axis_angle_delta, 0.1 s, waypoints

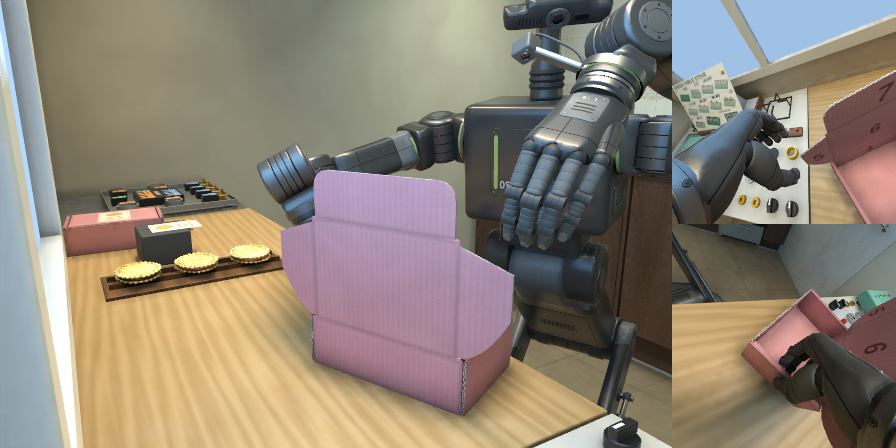R 537 -103 899, 0 -14 -99, -26 96 -13, 3, tips 17 37 123, 22 57 125, 6 54 125, -12 50 121, -28 53 109. L 597 187 1085, 7 -21 -98, -100 -2 -7, 52, tips 15 -14 124, 21 -80 126, 4 -80 125, -13 -81 122, -27 -83 109. Base. Camera 1128 376 1223, -74 -62 -24, -64 77 -3

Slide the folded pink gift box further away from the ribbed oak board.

right position: 0.2 -0.1 -0.1; rotation: -0.98 0.02 -0.21 0.2; gripper: 0.0; thumb: 0.2 3.7 -2.1; index: -0.3 -2.3 -1.1; middle: -0.1 -1.2 -0.7; ring: 0.1 -0.5 -0.2; little: 0.0 0.0 0.0
left position: 0.1 -0.1 -0.1; rotation: 0.81 0.44 0.38 0.3; gripper: 5.1; thumb: 0.0 0.0 0.0; index: 0.0 0.0 0.0; middle: 0.0 -0.1 0.0; ring: 0.0 0.0 0.0; little: 0.0 0.0 0.0
base: 0.0 -0.1 0.0
